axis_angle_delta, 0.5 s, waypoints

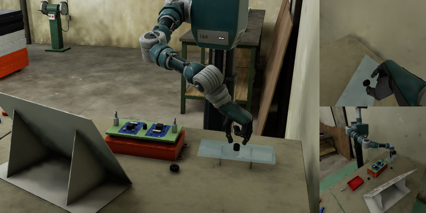R 518 263 77, 1 -1 -100, -20 98 -1, 15, tips 15 25 125, 15 68 126, 6 43 74, -10 40 65, -21 39 59. Base. Camera 1604 543 624, -83 -43 -37, -46 89 0

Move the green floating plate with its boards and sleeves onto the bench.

position: 0.8 -5.1 8.3; gripper: 1.5; thumb: 0.0 -0.1 0.0; index: 0.1 0.0 0.0; middle: 0.0 0.0 0.0; ring: 0.0 0.0 0.0; little: 0.0 0.0 -0.1
